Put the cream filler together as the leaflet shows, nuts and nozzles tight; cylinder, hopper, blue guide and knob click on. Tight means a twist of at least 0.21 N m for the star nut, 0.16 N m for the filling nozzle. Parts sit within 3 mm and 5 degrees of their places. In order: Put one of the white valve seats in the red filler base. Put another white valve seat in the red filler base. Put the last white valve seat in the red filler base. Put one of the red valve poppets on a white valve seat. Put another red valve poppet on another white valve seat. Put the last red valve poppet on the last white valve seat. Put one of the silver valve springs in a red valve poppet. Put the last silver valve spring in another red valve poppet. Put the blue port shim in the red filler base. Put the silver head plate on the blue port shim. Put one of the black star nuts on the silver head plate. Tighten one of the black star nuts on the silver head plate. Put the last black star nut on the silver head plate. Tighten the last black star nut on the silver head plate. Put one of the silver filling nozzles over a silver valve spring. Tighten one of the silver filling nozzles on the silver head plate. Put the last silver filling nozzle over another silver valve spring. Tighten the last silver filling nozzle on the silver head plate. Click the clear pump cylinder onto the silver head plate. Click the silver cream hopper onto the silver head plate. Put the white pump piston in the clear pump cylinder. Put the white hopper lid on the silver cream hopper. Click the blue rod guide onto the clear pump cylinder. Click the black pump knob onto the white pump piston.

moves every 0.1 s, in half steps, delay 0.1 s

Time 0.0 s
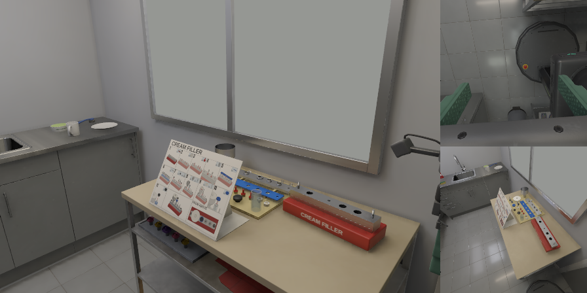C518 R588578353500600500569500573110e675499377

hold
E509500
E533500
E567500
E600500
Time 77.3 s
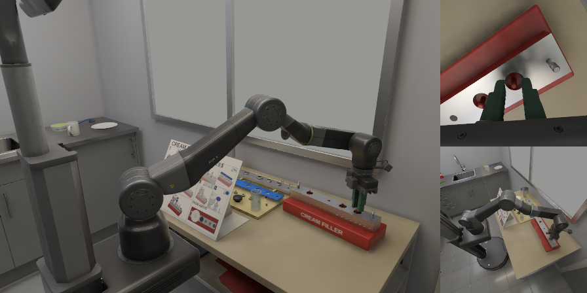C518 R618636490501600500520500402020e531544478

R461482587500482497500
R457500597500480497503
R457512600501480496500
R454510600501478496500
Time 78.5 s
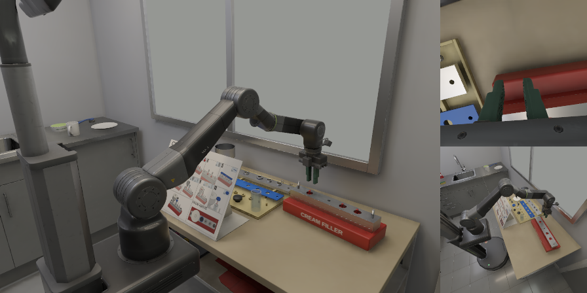C518 R593639552507600505560500420023e513545509

R456512599503478497500
R459516596503480497500
R465534583503484497500
R473552563503488497500
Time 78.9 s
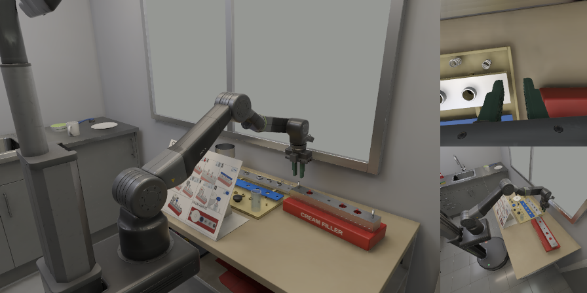C518 R584643574508599507572500431026e509553519

R484550534501492499500
R492536512
R497516500
hold
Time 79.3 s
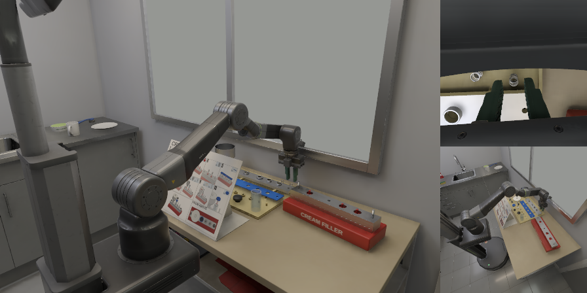C518 R581653580508599508575499434026e508559523

hold
R499498499
hold
R500500497
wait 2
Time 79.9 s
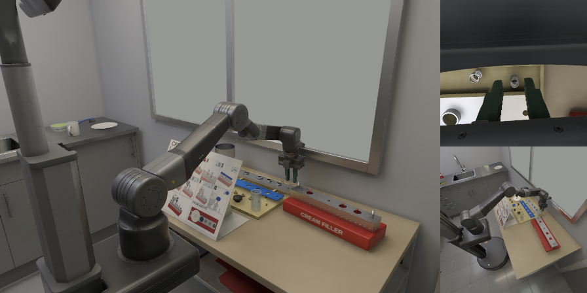C518 R581653580508599508575499434026e509559522

hold
R499510499
R500522500
R500528500
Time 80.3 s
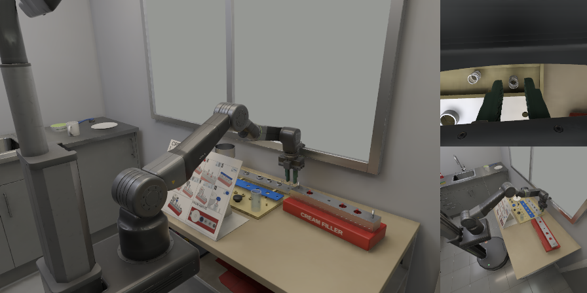C518 R582655580508599508575499434026e509561523

R499522499
R497512497
R499502499
hold
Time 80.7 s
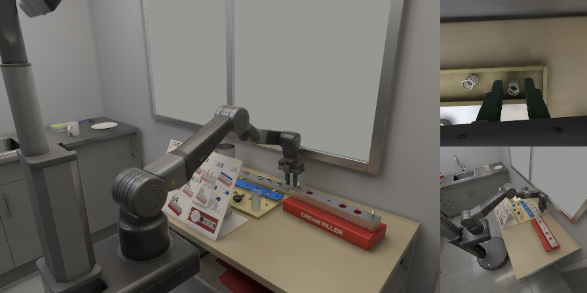C518 R582659580508599508575499434026e509563523

R500498497500500500474
hold
hold
hold
hold
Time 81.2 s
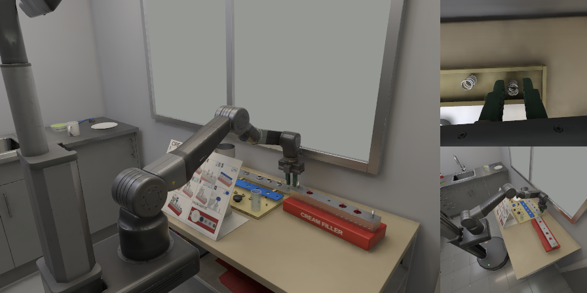C518 R582659580508599508575499434013e509563523

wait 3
R499482499
R498460496
R504432482
R510420463
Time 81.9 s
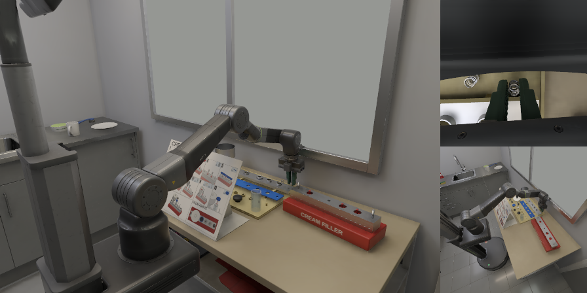C518 R582653580508599509575499434013e509558522

R521430434501502501500
R530454410
R537468397500502500500
R536474396
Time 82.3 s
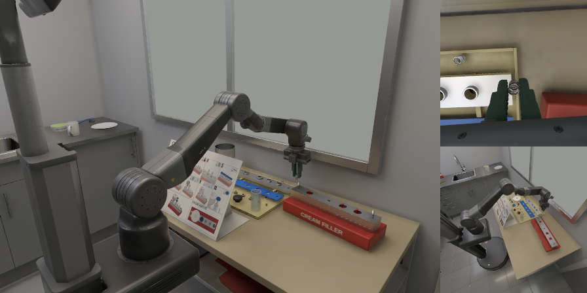C518 R587641565508599509574500433013e511545511

R534476394500502500500
R534478394499504501500
R536476393
R536478396
